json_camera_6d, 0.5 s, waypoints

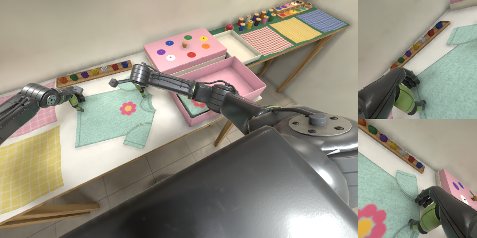R -181 -141 718, -1 49 87, -29 -84 46, 44, tips 15 17 124, 21 77 126, 4 76 125, -12 77 122, -27 78 109. L -459 -68 677, 0 50 87, 29 83 -47, 44, tips 15 -17 124, 21 -76 125, 3 -76 125, -12 -77 122, -28 -79 109. Base. Head -27 60. Camera 571, 0 -49 -87
{"right": {"position": [-0.181, -0.141, 0.718], "rotation": [-0.956, 0.249, -0.154, -0.292, -0.836, 0.464], "gripper": 0.044, "thumb": [0.015, 0.017, 0.124], "index": [0.021, 0.077, 0.126], "middle": [0.004, 0.076, 0.125], "ring": [-0.012, 0.077, 0.122], "little": [-0.027, 0.078, 0.109]}, "left": {"position": [-0.459, -0.068, 0.677], "rotation": [0.958, -0.245, 0.145, 0.285, 0.833, -0.474], "gripper": 0.044, "thumb": [0.015, -0.017, 0.124], "index": [0.021, -0.076, 0.125], "middle": [0.003, -0.076, 0.125], "ring": [-0.012, -0.077, 0.122], "little": [-0.028, -0.079, 0.109]}, "base": [0.000, 0.000, 0.000], "head": [-0.479, 1.052]}

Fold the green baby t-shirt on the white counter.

{"right": {"position": [-0.181, -0.139, 0.723], "rotation": [-0.957, 0.253, -0.144, -0.291, -0.836, 0.465], "gripper": 0.009, "thumb": [0.016, 0.040, 0.120], "index": [0.021, 0.062, 0.123], "middle": [0.004, 0.068, 0.123], "ring": [-0.012, 0.066, 0.122], "little": [-0.028, 0.068, 0.109]}, "left": {"position": [-0.459, -0.065, 0.681], "rotation": [0.955, -0.255, 0.149, 0.295, 0.827, -0.478], "gripper": 0.010, "thumb": [0.016, -0.039, 0.121], "index": [0.021, -0.063, 0.123], "middle": [0.004, -0.068, 0.124], "ring": [-0.012, -0.066, 0.122], "little": [-0.028, -0.068, 0.109]}, "base": [0.000, 0.000, 0.000], "head": [-0.479, 1.052]}
